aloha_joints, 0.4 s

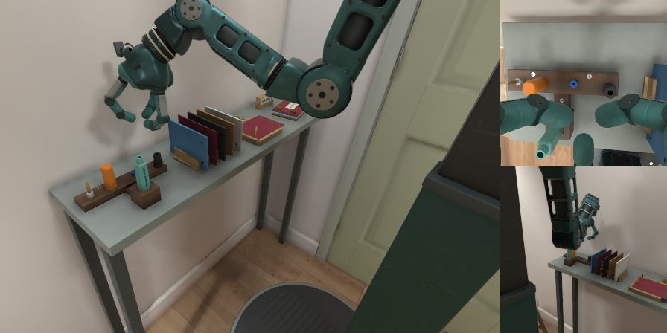R joints -26 6 110 29 -72 137, 438 242 145, 20 15 -97, -34 -92 -21, 24, tips 0 -20 136, 17 10 136, -17 10 136. Torso joints 790. Base. Camera -99 470 412, 56 -61 -55, -70 -71 8
[-0.461, 0.108, 1.919, 0.508, -1.252, 2.386, 0.16, 0.000, -0.020, 0.136, 0.017, 0.010, 0.136, -0.017, 0.010, 0.136, 0.790, 0.000, 0.000, 0.000]

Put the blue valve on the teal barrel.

[-0.536, 0.289, 1.629, 0.419, -1.338, 2.495, 0.16, 0.000, -0.020, 0.136, 0.018, 0.010, 0.136, -0.017, 0.010, 0.137, 0.790, 0.000, 0.000, 0.000]
